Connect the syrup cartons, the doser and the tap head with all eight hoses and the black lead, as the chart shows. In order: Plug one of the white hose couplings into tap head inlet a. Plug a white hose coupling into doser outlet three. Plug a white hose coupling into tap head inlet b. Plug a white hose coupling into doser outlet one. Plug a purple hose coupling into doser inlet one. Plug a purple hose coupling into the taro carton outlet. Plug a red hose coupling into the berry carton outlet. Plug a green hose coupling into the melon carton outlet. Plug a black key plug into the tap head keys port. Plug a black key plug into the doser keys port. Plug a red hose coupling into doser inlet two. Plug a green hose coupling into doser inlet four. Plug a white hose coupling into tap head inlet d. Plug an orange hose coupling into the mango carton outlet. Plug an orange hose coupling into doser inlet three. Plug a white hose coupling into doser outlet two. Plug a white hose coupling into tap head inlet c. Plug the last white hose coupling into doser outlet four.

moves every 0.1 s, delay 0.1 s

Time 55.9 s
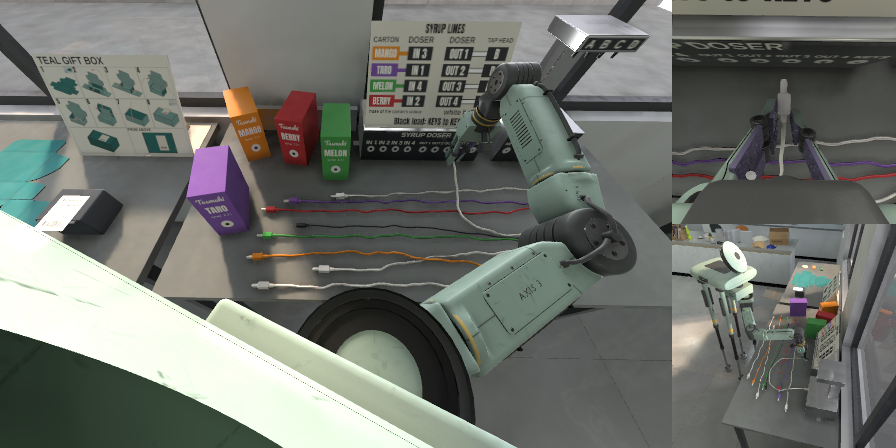C557 R593620390500598521600501498015e587576288 E524557

R503509506
R501504503
hold
hold
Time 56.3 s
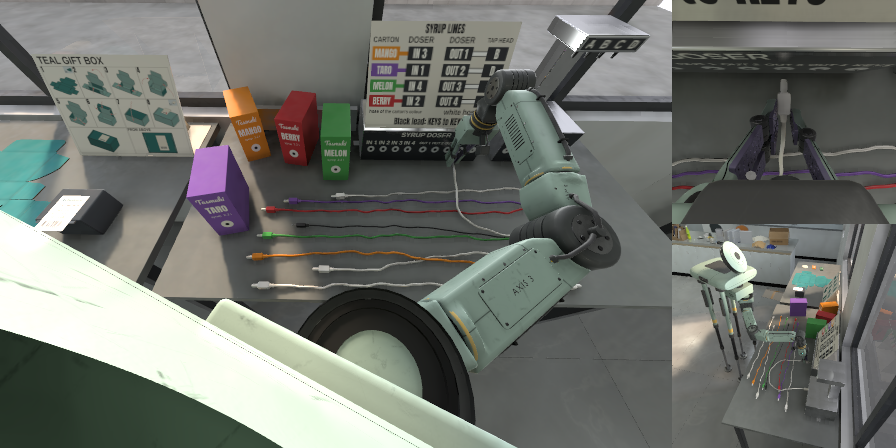C557 R595623393501598522600500498015e586578291 E524557

R500500500
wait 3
R500500501
R500500503
R500500504
R500500505
R500500505
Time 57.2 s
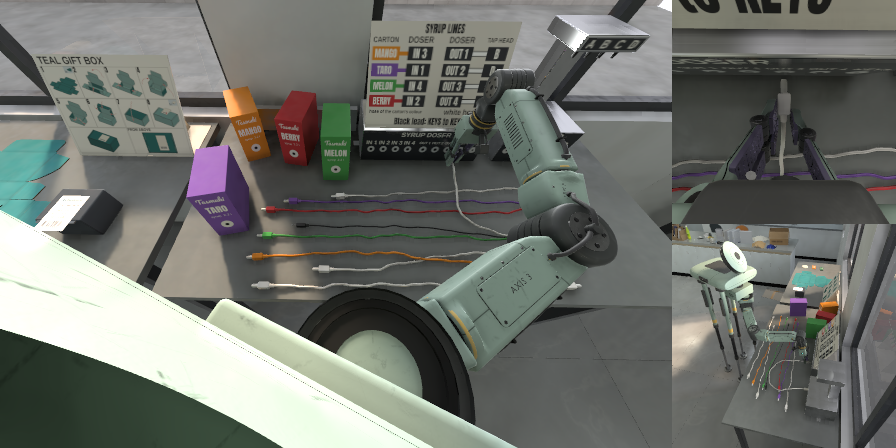C557 R595624394500598521600500498015e585578292 E524557

R500500505
R500500505
R500500506
R501500505
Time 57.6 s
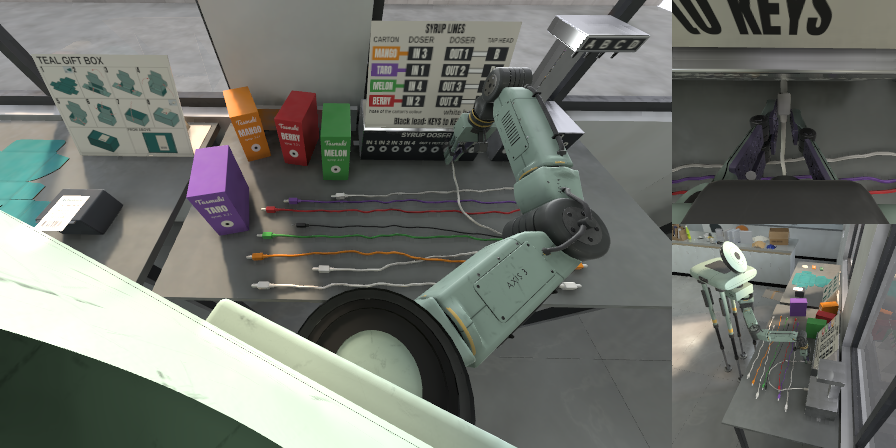C557 R595624396500598521600500498015e584578294 E524557

R500500506501500500500
R500500507
R500500508
R499500506
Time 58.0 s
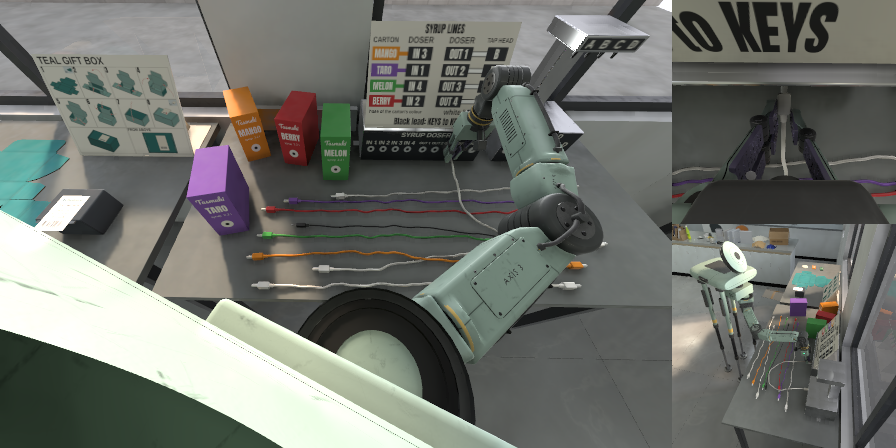C557 R595624398500598521600500498015e582578297 E524557

R499500508502500500500
R498500509503500500500
R497500511
R497500512
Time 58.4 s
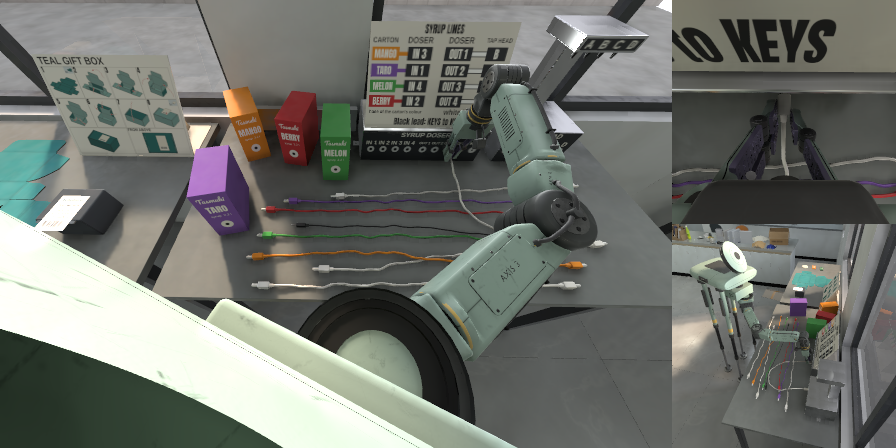C557 R595624399500598522600500498015e582578299 E524557

hold
hold
hold
R497500508
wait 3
R499500506502500500500e500498499
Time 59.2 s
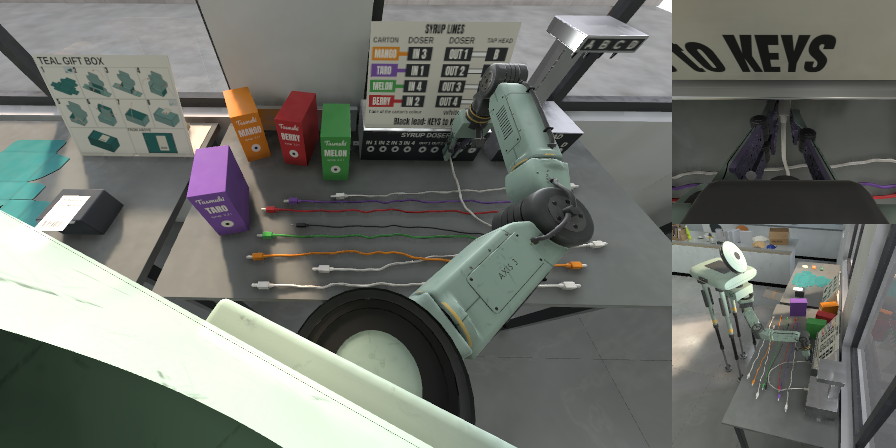C557 R595624400501598521600500497015e581578299 E524557

R500500503501500500500e501495498
R500500501e502498496
R500500499e502502495
R499500499
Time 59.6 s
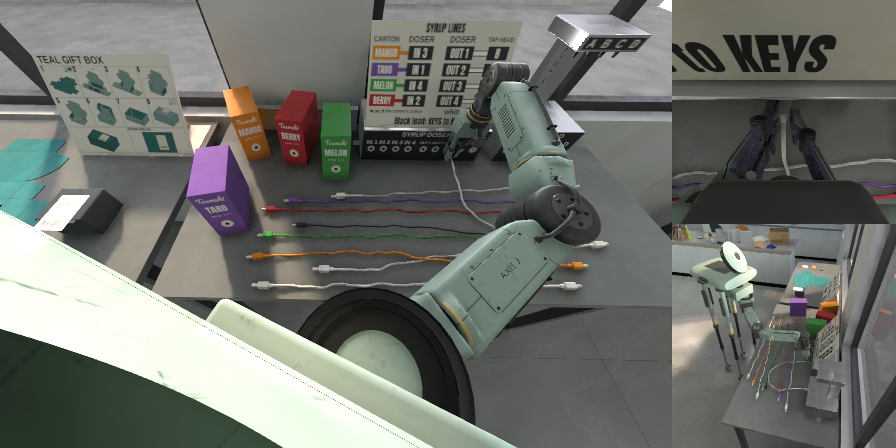C557 R595623399501598521600500497015e582576298 E524557

R499500499
hold
hold
R500500500500500500500
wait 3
R500500499500500500510
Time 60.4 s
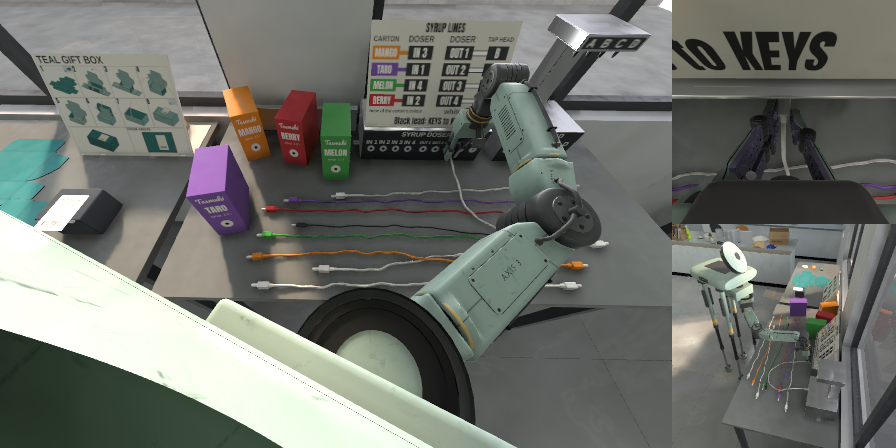C557 R595623400501598522600500498015e582576298 E524557

hold
hold
hold
hold
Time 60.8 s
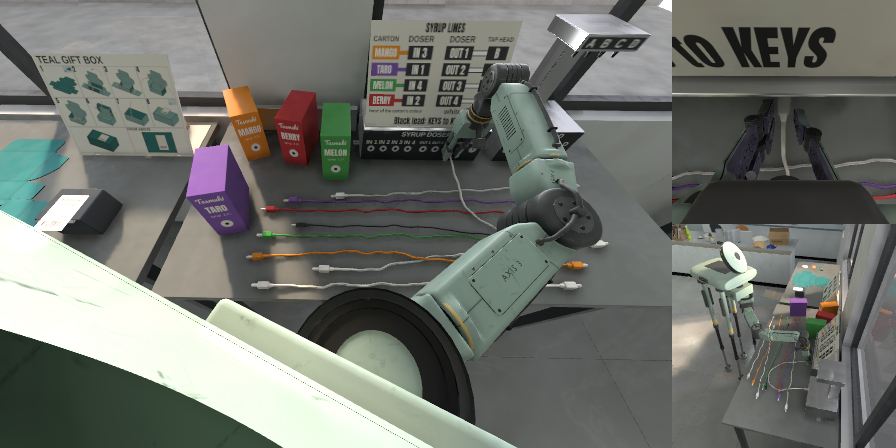C557 R595623399501598522600500498025e582576297 E524557

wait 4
R499500501
hold
hold
hold
R502495496
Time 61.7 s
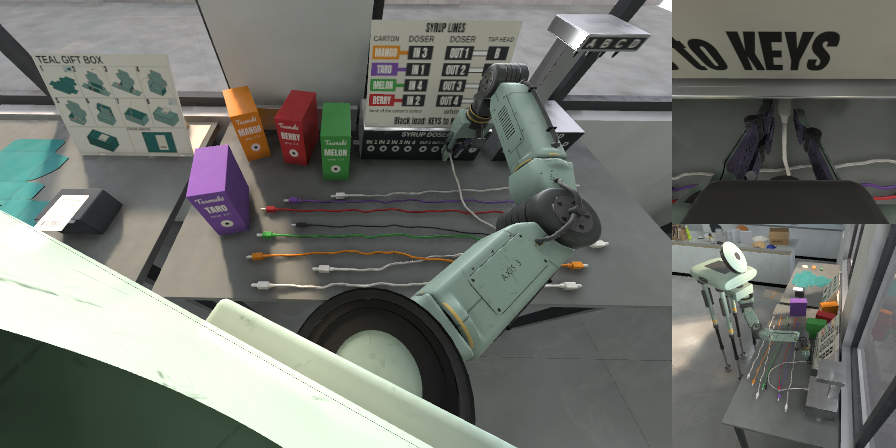C557 R595623400501598522600500498025e582576298 E524557

R504491490
R510487480
R517485470
R524485460
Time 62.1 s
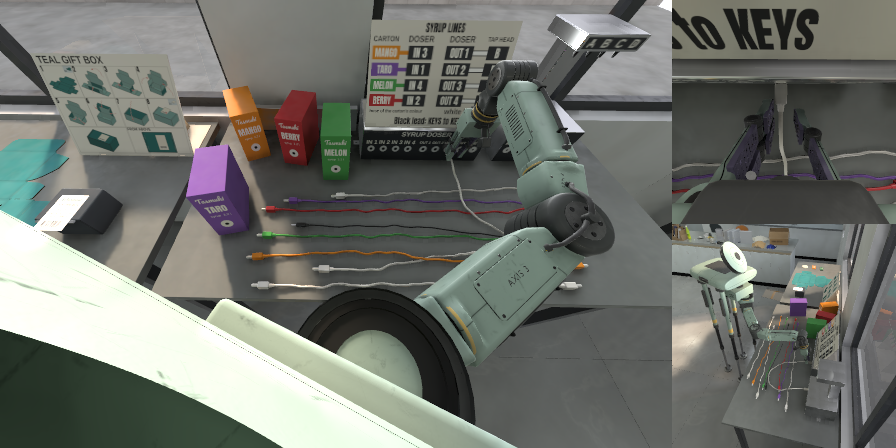C557 R597620395501598522600499498025e585576293 E524557

R527486454e519496459
R527489455e515497459
R525492460e512498465
R520495468e508499473
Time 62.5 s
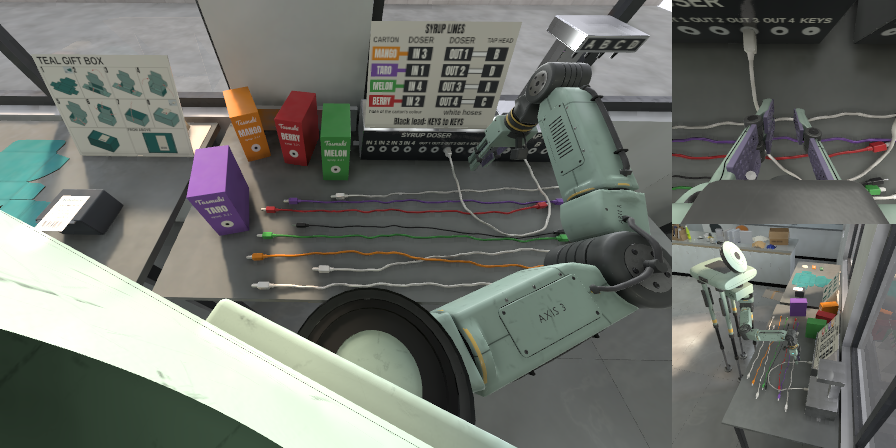C557 R608613376501597523600499497025e593574276 E524557

R515495475
R511499482
R507499490
hold
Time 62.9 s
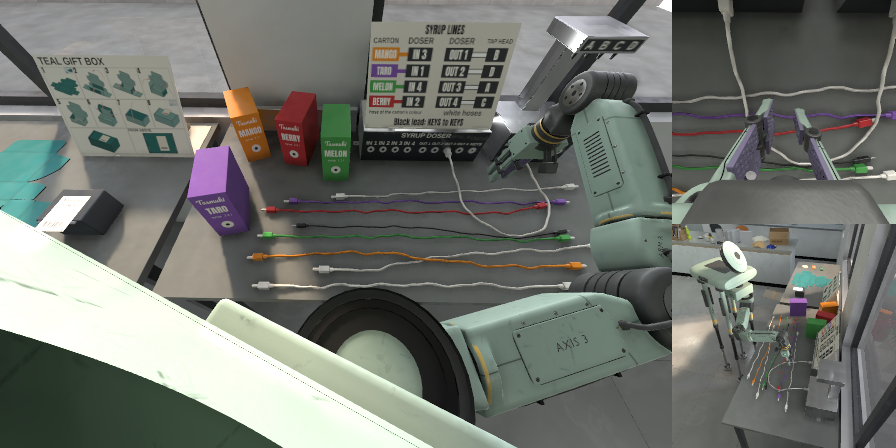C557 R615613365501597522600500498025e595575266 E524557

hold
R500500500
hold
hold
B504496500
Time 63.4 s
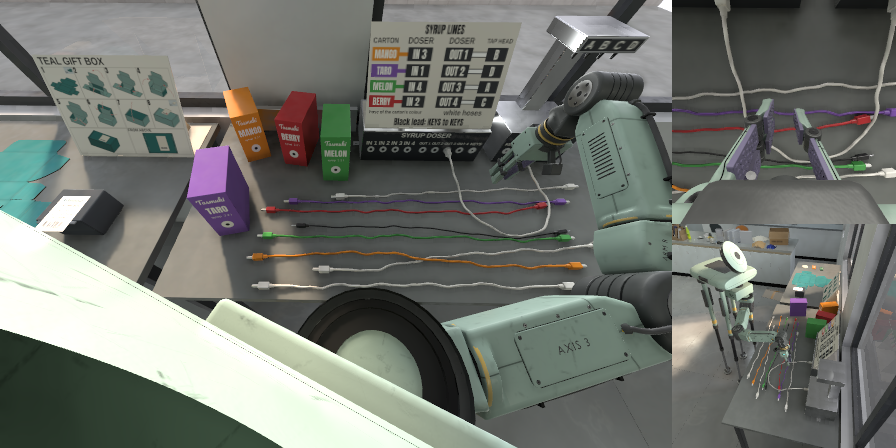C557 R616612363501598522600500498025e595575265 E524557

B510489500
B517481500
B522475500
B527469500
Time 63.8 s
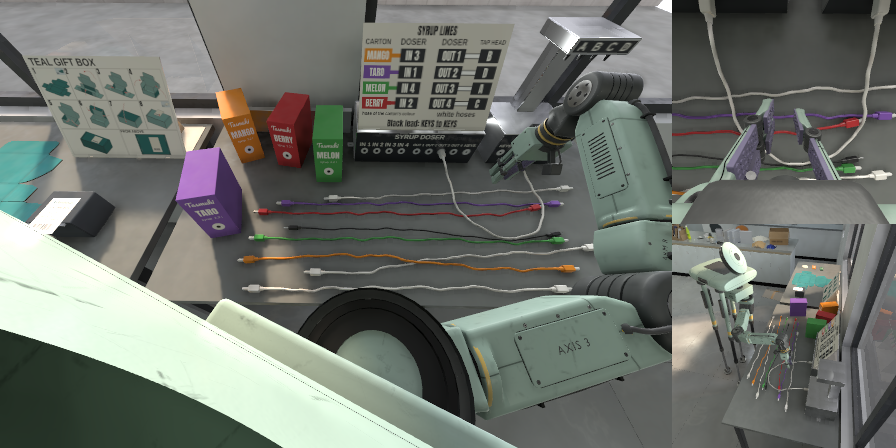C557 R616612363501598522600499498025e593575264 E524557

B531465500
B533463500
R500500500 B534462500
B533463499
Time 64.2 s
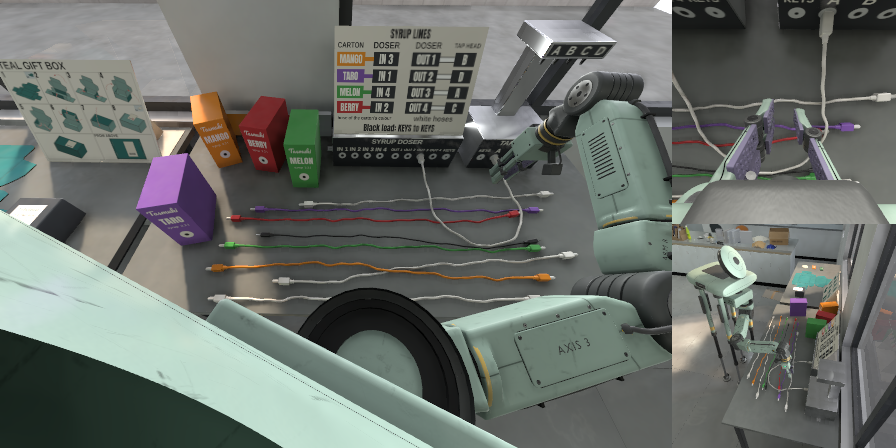C557 R616612363501598522600500498025e595575265 E524557

B531466499
B527470500
B522475500
B516482500
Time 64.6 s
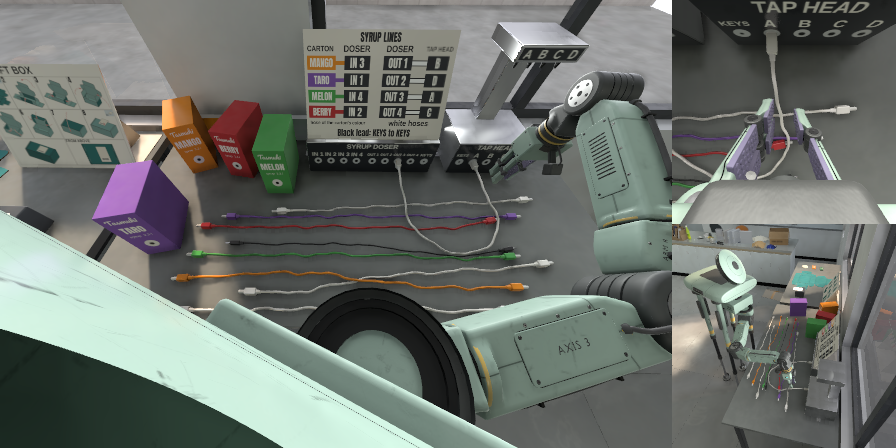C557 R616613363501598522600500498025e593575264 E524557

B509490500
hold
hold
hold
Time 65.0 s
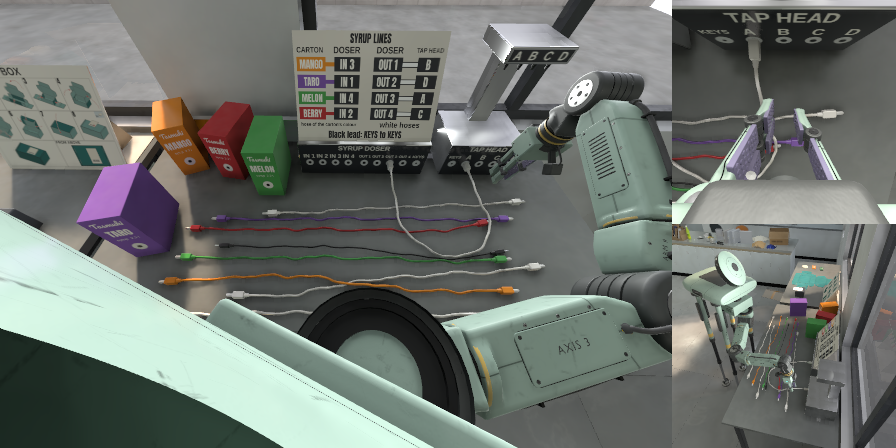C557 R616612363501598522600500498025e595575265 E524557

hold
hold
hold
R504500499500503500500
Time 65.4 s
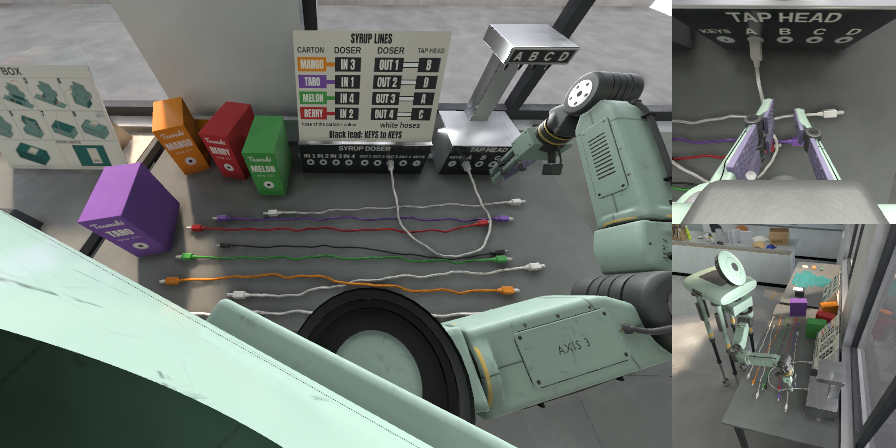C557 R616612363501598522600500498025e595575265 E524557

R508501498500507500500
R510503497500514500500
R511505497500520500500
R511506498500523500500
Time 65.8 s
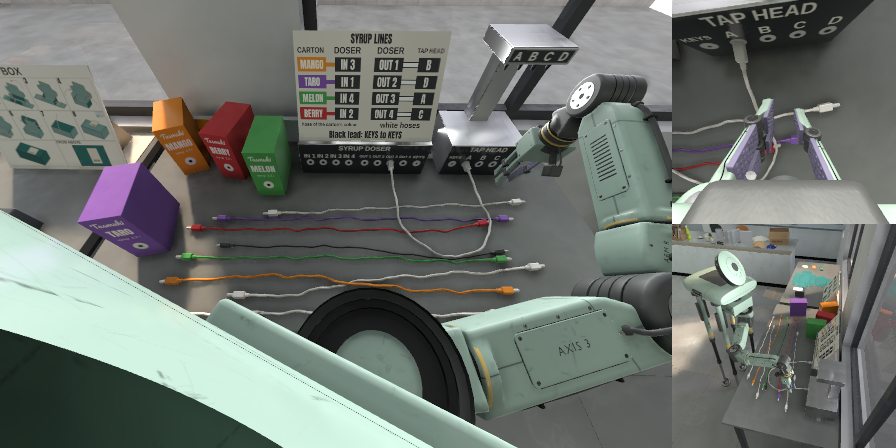C557 R619613362504598521598500482025e595576264 E524557

R511506498500526500500e500498499
R510505498500528500500
R511505497500528500500
R511506497500528500500
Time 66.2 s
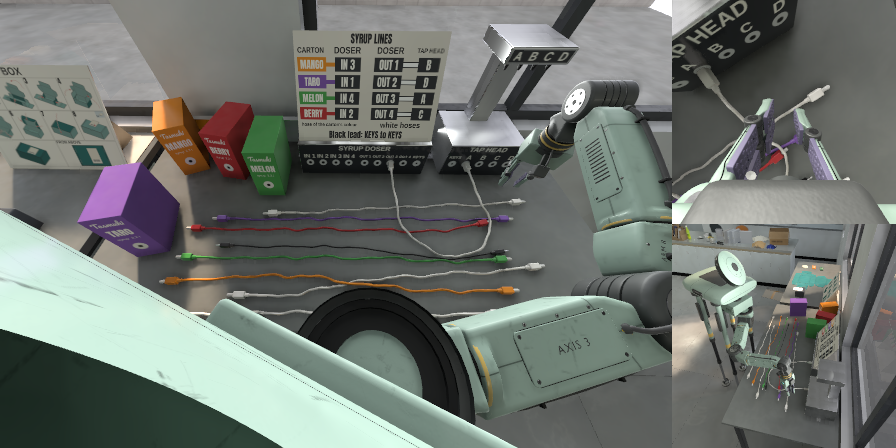C557 R625616361513598517580500440025e595576265 E524557

R511506497500528499500
R511506498500527499500e499498506
R510507498500527500500e499497507
R511506498500527500500
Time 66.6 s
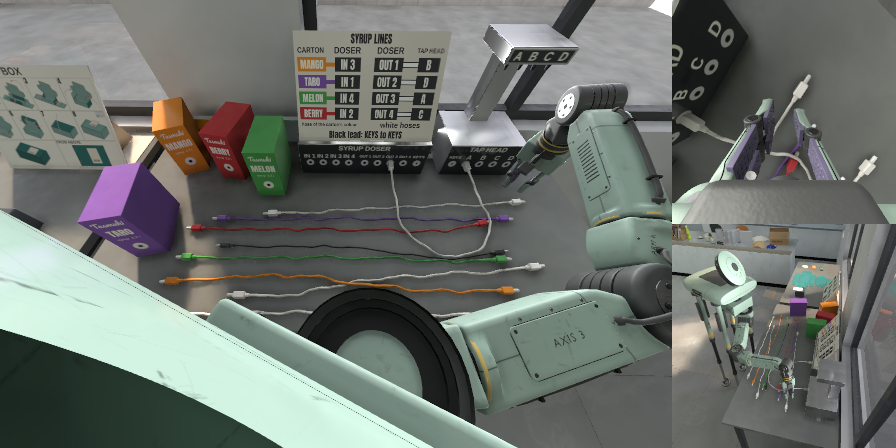C557 R629619360519598512553500415025e595576267 E524557

R511506498500527500500
R510507498501524500500
R510507498500520500500
R509506498500514500500
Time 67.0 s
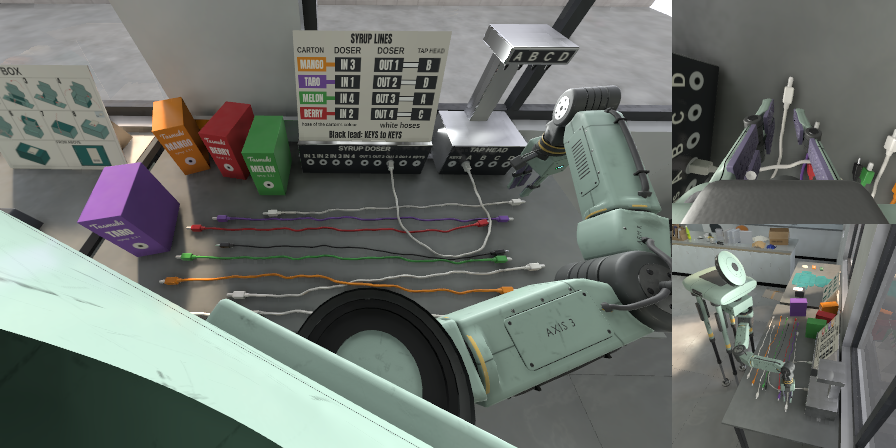C557 R634622359521598504516500401025e594576271 E524557

R506505499500508499500
R504503499500504499500
hold
hold
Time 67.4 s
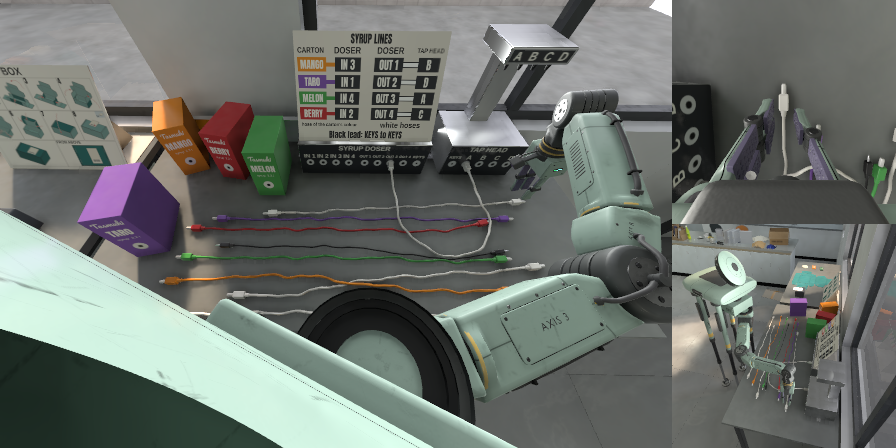C557 R636623359522598501505500400025e593577274 E524557

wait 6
R500501500
R500502500
hold
hold
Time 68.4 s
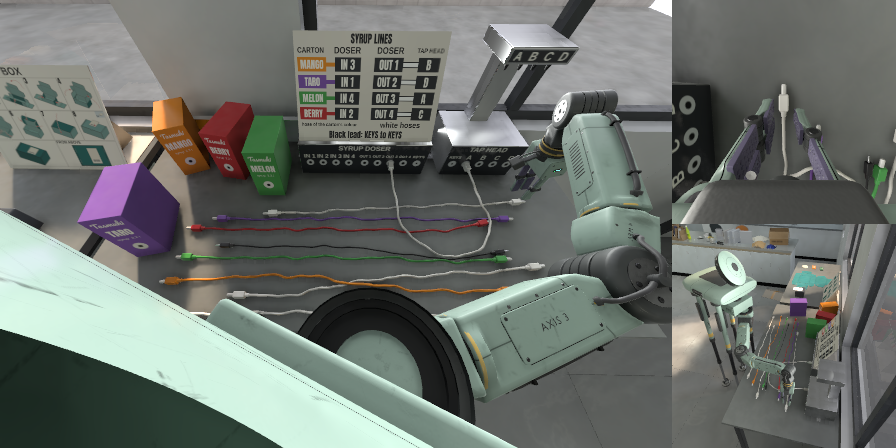C557 R636624359522597501505500400025e593577274 E524557

R500507500
R499512501
R499514501
R499513501
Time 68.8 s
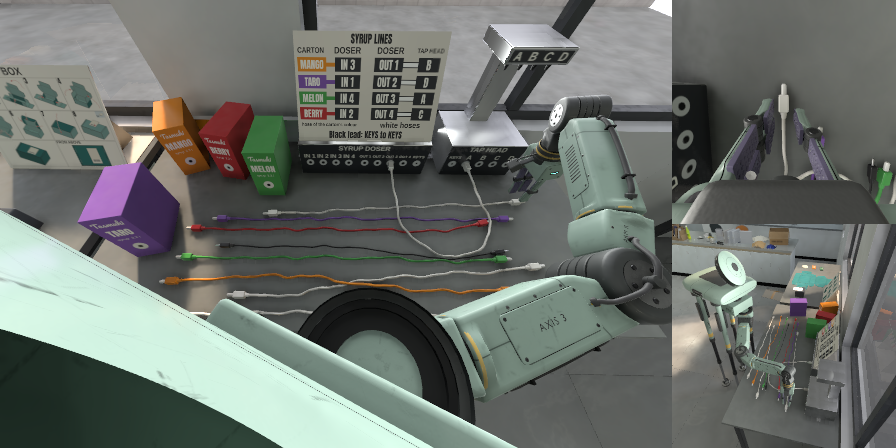C557 R636627359522597501505500400025e593579273 E524557

R499512500
R500511500
R500510500
R500508500
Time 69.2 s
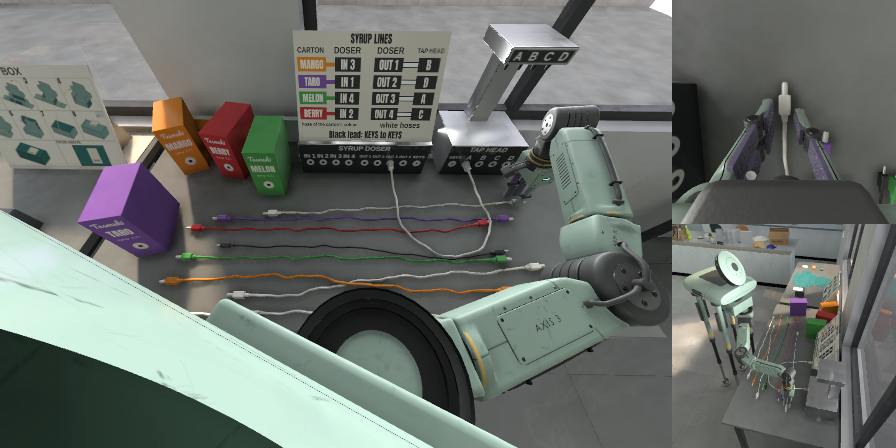C557 R636632359522597501505500400025e593582273 E524557

R500507500
R500505500
hold
hold
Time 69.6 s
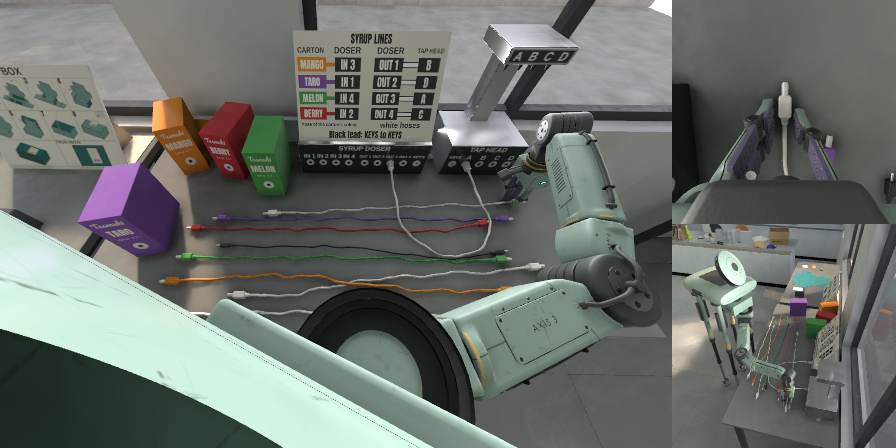C557 R636635359522597501505500400025e593584273 E524557

R500500500500500500484
hold
hold
hold
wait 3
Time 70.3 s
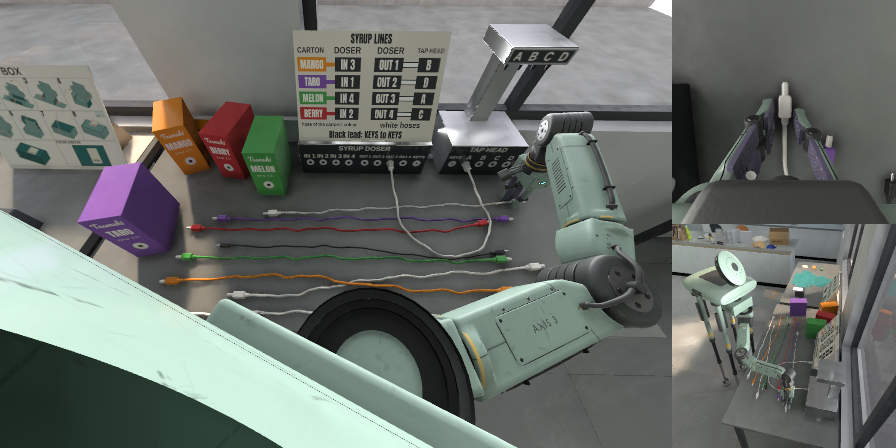C557 R636635359522597502505500400019e593584273 E524557

hold
hold
hold
hold
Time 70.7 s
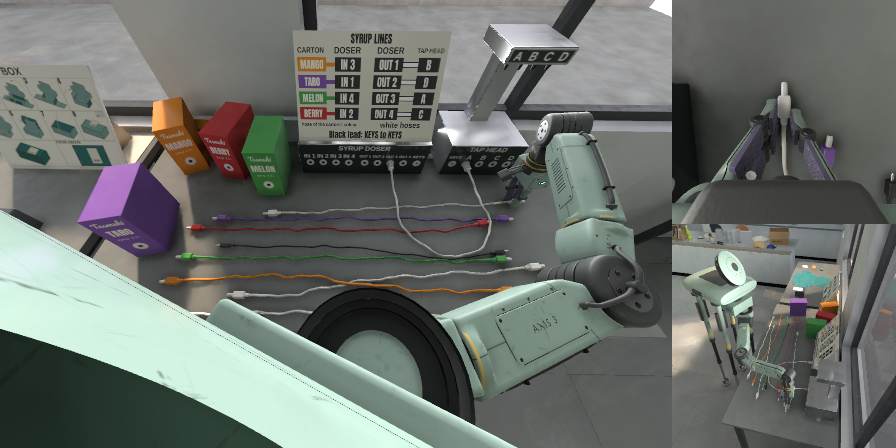C557 R636635359522597502505500400015e593584273 E524557

hold
R500495500
R500490500
R499486500
R498486501
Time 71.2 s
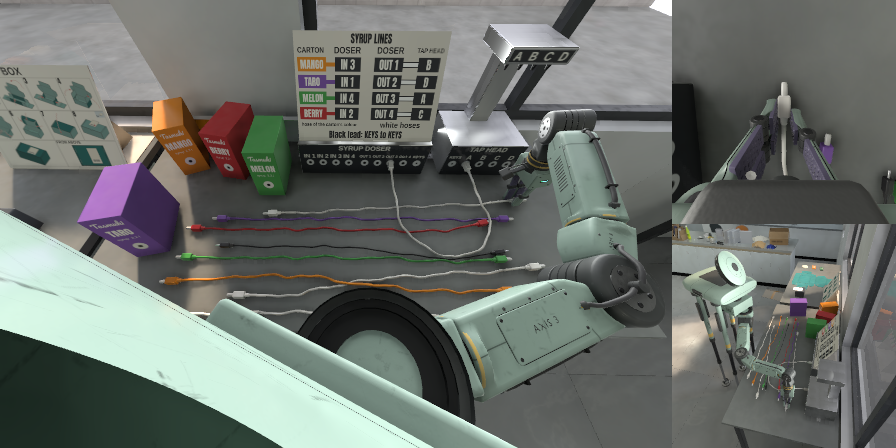C557 R636632359522597502505500400015e593582273 E524557

R497485502500497501500
R496485502500494501500
R494486503500488500500
R493487504500481500500
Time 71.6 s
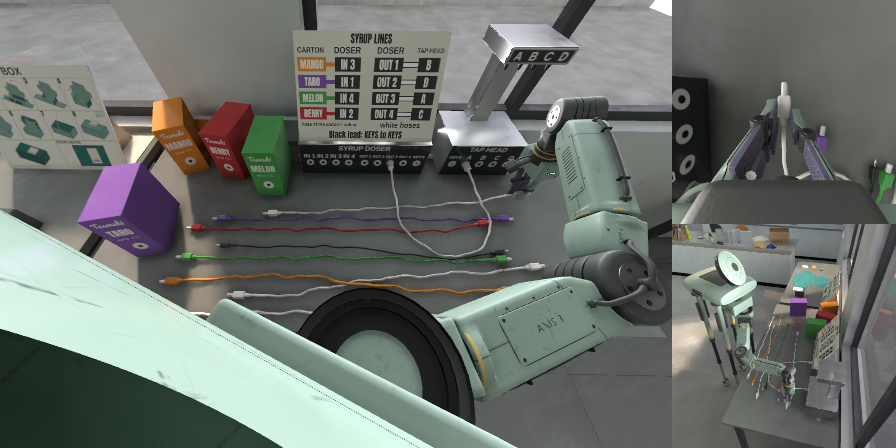C557 R635626360522598503510501400015e593580273 E524557

R492488504500475500500e502493492
R491489504500472500500e502493492
R490491505500472500500e502496494
R490493506500471500500e501498495
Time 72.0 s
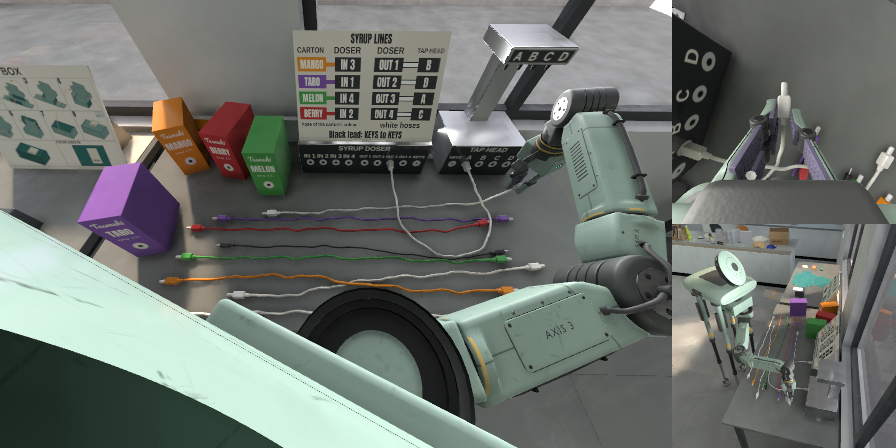C557 R631620362519597511549500413015e594577270 E524557

R489494507500471500500
R489495507500472500500
R488497507500472500500
R488498508500471500500
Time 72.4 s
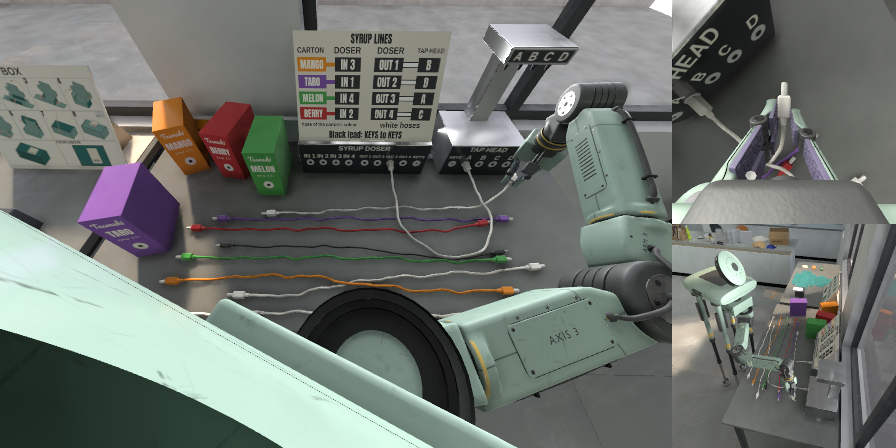C557 R626618365513597518581500441015e594578269 E524557

R488498509500471500500e499498504
R489500509499473500500e499496506
R490501509499475500500
R491503510500480500500
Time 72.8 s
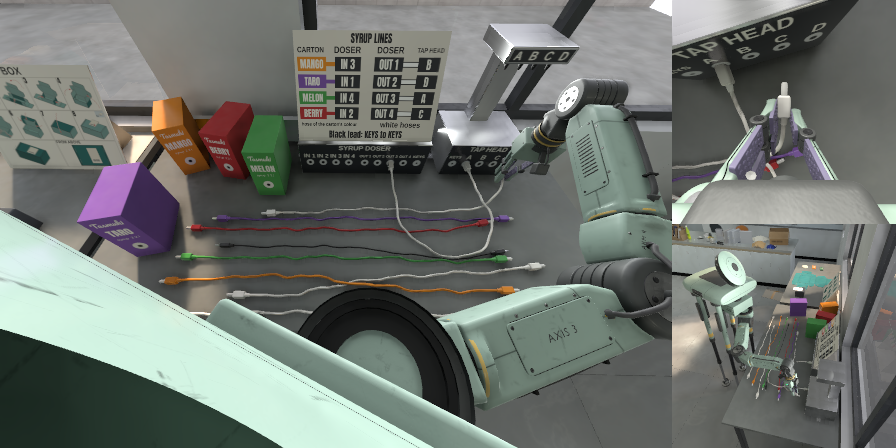C557 R621616368506598521597499476015e594576270 E524557

R492505511500488500500
R492508511500494500500
R494510510500497500500
R497510509
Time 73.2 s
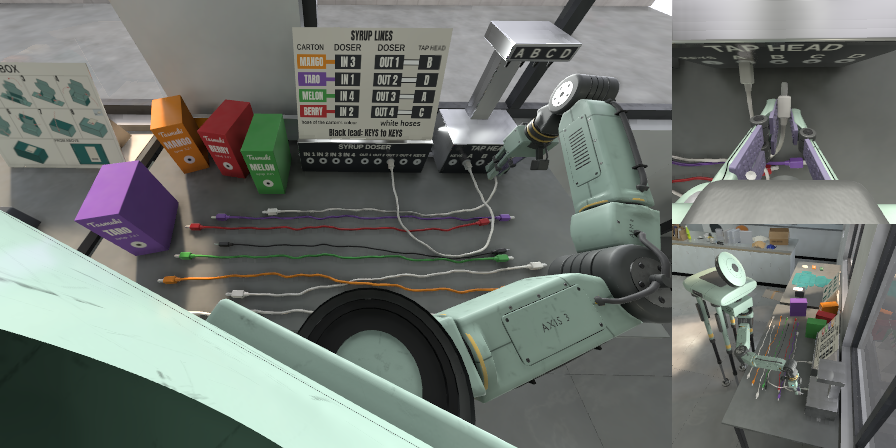C557 R617619373501598522600500497015e593578275 E524557

R498509508
R499508506
R500505503
hold
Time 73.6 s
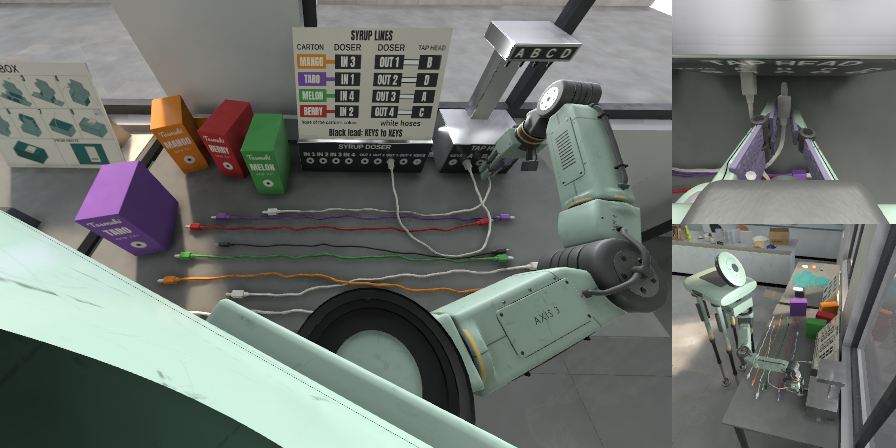C557 R616622376501598522600500498015e592579277 E524557

hold
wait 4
R500503501501500500500
R500504503504500500500
R500503504504500500500
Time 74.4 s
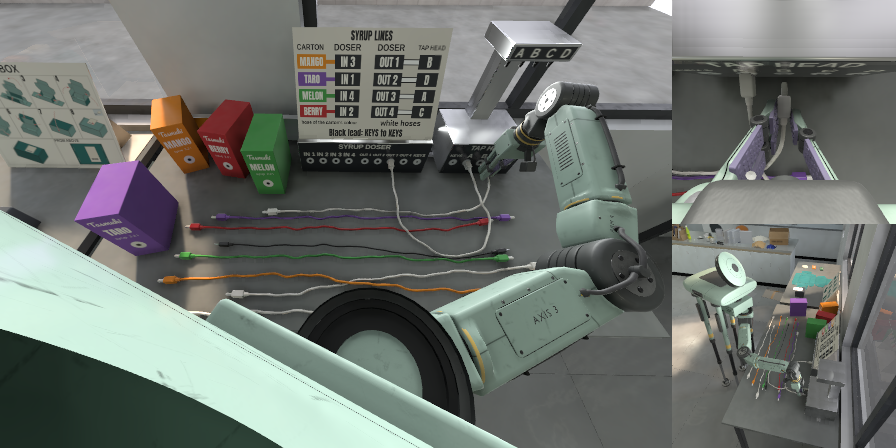C557 R616623377501597522600500498015e592580277 E524557

R500501505
R500500505501500500500
R500500505
R500500506
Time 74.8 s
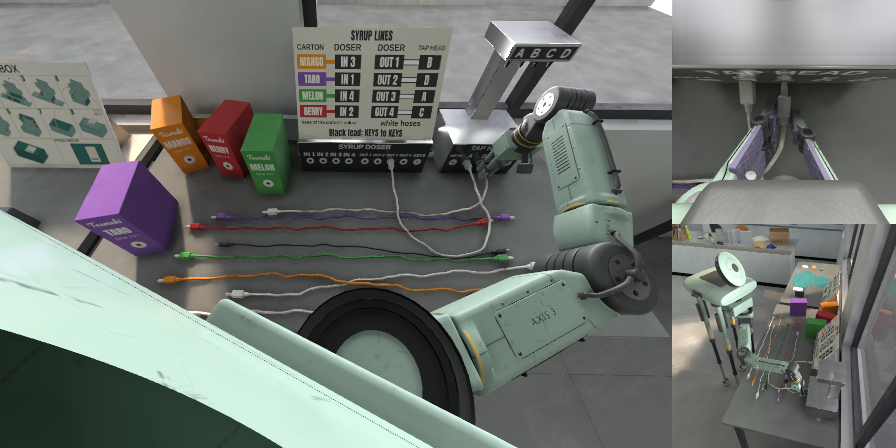C557 R616624379501597526600500498015e592581277 E524557

R500499507
R500500509
R500500511
R500500513
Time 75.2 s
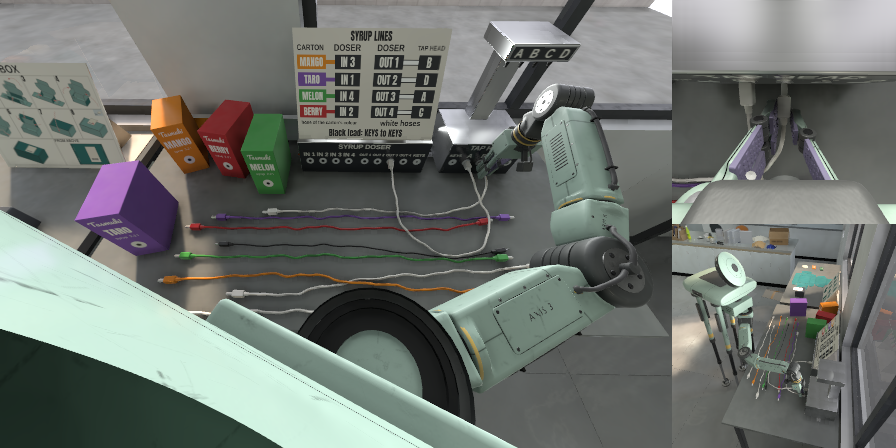C557 R617624380500597524600500498015e591581280 E524557

R500501515504500499500
R499501515
R497501514
R497501515
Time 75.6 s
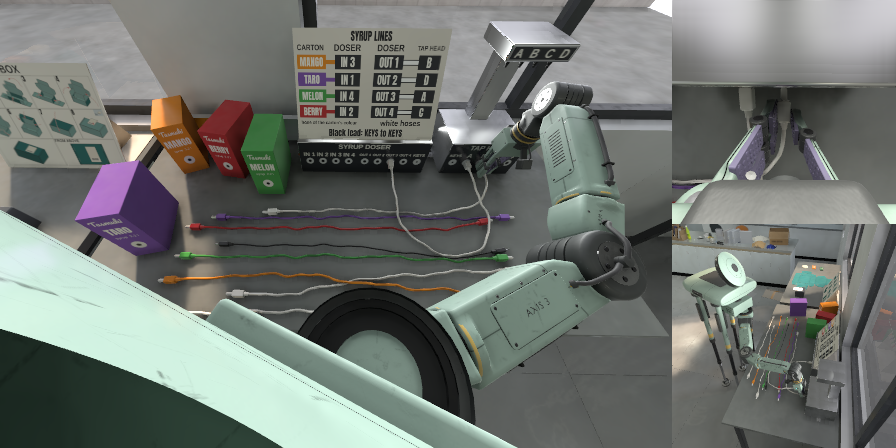C557 R617624381500597524600500498016e590580282 E524557

R496501517
R495501515504500500500
hold
R496500511
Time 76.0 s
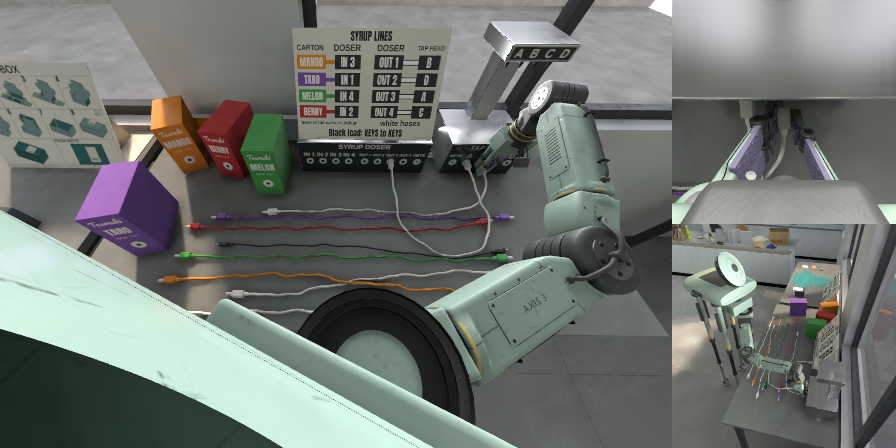C557 R617624383501597525600499497015e590580283 E524557

hold
hold
R495500512
R495500514
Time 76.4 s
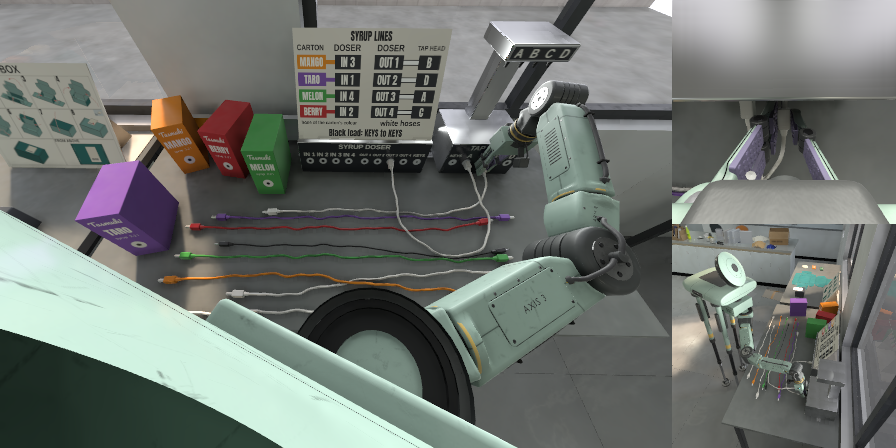C557 R617624383501597525600500497015e590580283 E524557

hold
R495500513
hold
hold
R495501507
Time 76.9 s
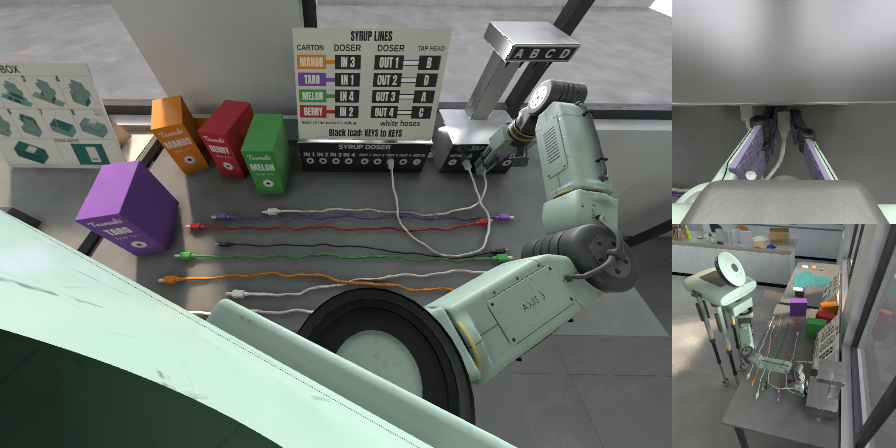C557 R617624384501597525600499497015e589580284 E524557

R496501502
R497500497
R498500491501499500500
R500500486498500500500e504499488
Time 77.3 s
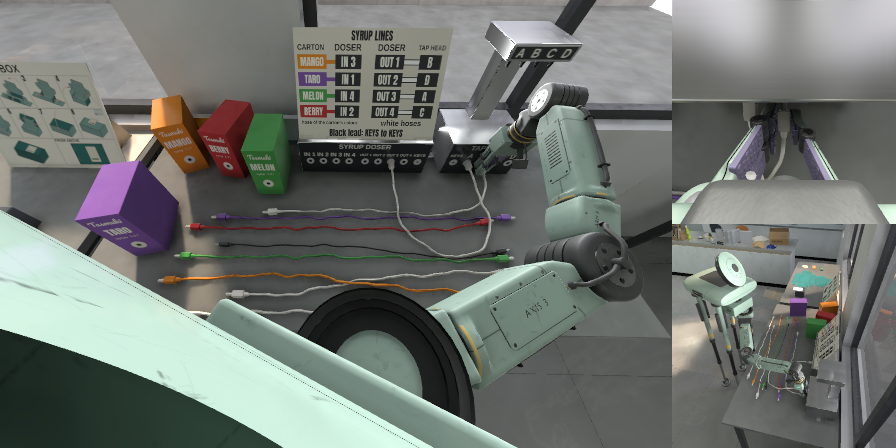C557 R616624382501596528600499498015e591582279 E524557

R502500486e504498488
R502500488e504498490
R501500490e503501491
R501500494
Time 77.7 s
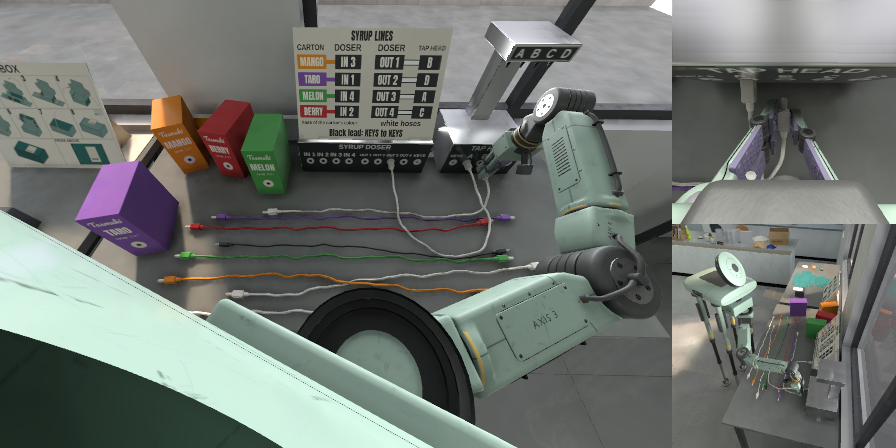C557 R616624377501596527600499498015e592581275 E524557

hold
hold
hold
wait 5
R500498500
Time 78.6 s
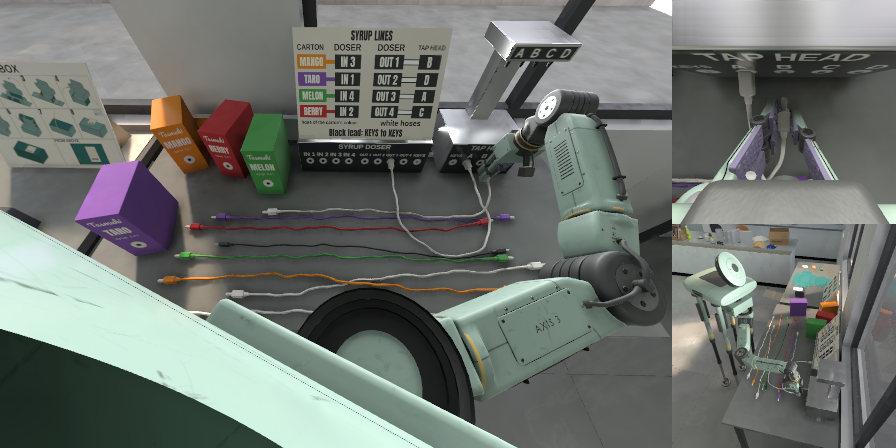C557 R616624376501596526600500498015e593582274 E524557

hold
hold
hold
R500498497
R501497493
